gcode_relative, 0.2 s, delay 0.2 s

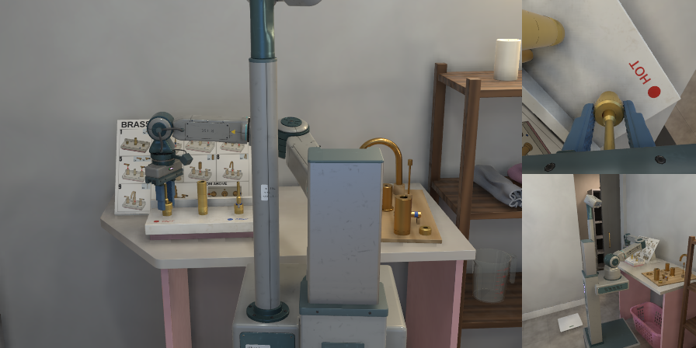R 426 473 83, 1 1 -100, -90 43 0, 32. Base. Camera -1300 52 706, 95 8 -29, 8 -100 -2

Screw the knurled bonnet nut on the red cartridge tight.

G91 G1 X0.0 Y0.0 Z0.0 A0.0 B0.0 C-8.8 S21.5
